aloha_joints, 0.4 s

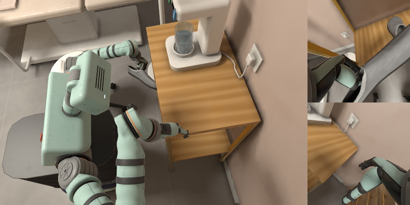R joints 145 83 -67 124 136 -119 114, 511 -166 950, 0 0 -100, 100 0 0, 81, tips 13 -10 103, 18 89 104, 3 90 105. L joints 12 48 23 129 96 -128 97, 427 379 577, -32 -33 -89, -77 -46 44, 1, tips 12 -28 103, 18 -42 104, 4 -41 104. Torso joints 15. Camera 490 -383 1627, -2 46 -89, 98 -15 -9
[0.210, 0.834, 0.405, 2.251, 1.676, -2.231, 1.700, 0.02, 0.012, -0.028, 0.103, 0.018, -0.042, 0.104, 0.004, -0.041, 0.104, 2.528, 1.448, -1.177, 2.169, 2.366, -2.070, 1.992, 1.00, 0.013, -0.010, 0.103, 0.018, 0.089, 0.104, 0.003, 0.090, 0.105, 0.015]

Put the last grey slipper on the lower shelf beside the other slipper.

[0.475, 0.665, -0.006, 2.023, 1.174, -2.326, 2.131, 0.00, 0.017, -0.058, 0.087, 0.015, -0.020, 0.090, 0.005, -0.025, 0.093, 2.528, 1.448, -1.177, 2.169, 2.367, -2.070, 1.992, 1.00, 0.013, -0.010, 0.103, 0.018, 0.089, 0.104, 0.003, 0.090, 0.105, 0.015]
